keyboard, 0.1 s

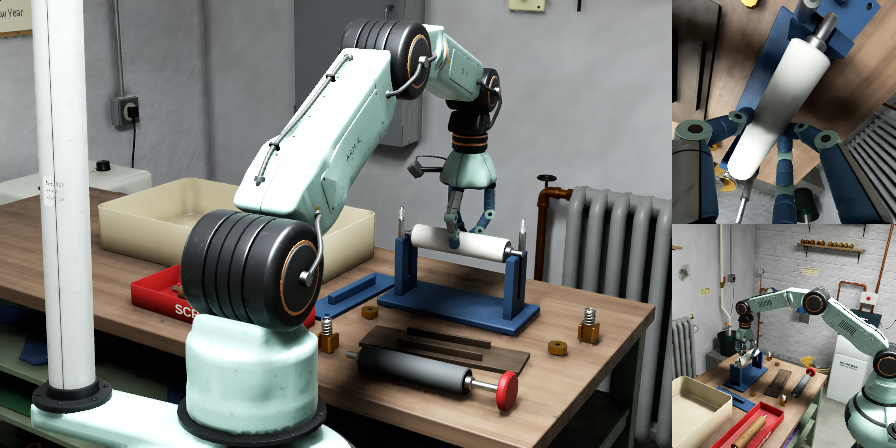R 223 503 1531, 0 100 0, 52 1 85, 22, tips 0 -44 146, 4 4 146, -5 4 146. Base. Camera 638, 0 30 95, 100 0 0

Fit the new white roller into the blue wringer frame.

> f4 z17
